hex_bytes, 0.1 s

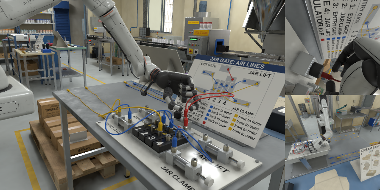R 173 300 798, 17 40 -90, 98 6 21, 12, tips 24 43 155, 25 91 156, 9 62 100, -14 58 90, -30 55 83. Base. Camera 390, 1 29 96, 100 -2 0

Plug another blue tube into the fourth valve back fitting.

7D68047547E28217F6EB2801815805800800800800800800800800800800800800800800800
